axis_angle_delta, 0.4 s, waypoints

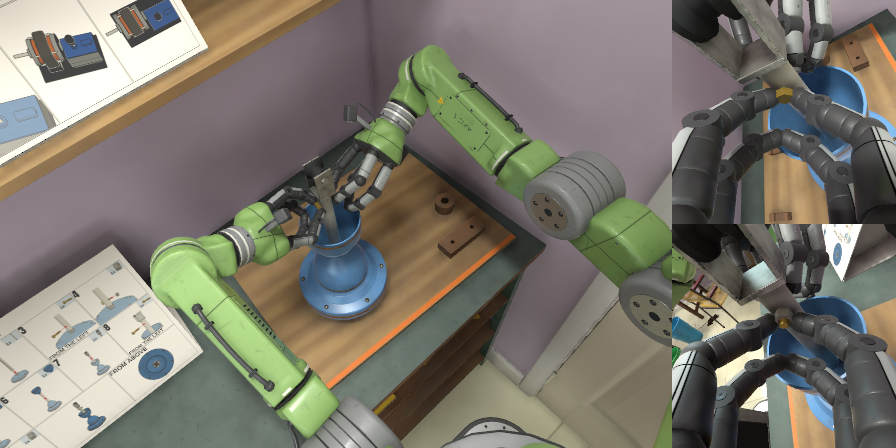R 547 -25 1157, -11 89 -44, 88 -12 -47, 8, tips 18 -11 146, 18 12 146, -18 6 144, -18 -5 144. L 569 34 1158, 18 -86 -48, -84 12 -53, 7, tips 20 11 146, 18 -11 146, -18 -6 145, -18 3 145. Base. Camera 130 231 1786, 50 -28 -82, -63 -77 -12

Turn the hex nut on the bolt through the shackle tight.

right position: 0.0 0.1 0.0; rotation: 0.87 -0.39 0.31 0.2; gripper: 1.3; thumb: 0.0 -0.4 0.0; index: 0.0 0.3 0.0; middle: 0.0 0.2 0.0; ring: 0.0 -0.2 0.0
left position: 0.0 -0.2 0.0; rotation: -0.60 -0.37 -0.70 0.2; gripper: 0.0; thumb: -0.1 -2.8 -1.6; index: 0.2 4.1 -2.9; middle: 0.0 3.6 -2.7; ring: 0.0 -3.7 -2.9
base: 0.0 0.0 0.0
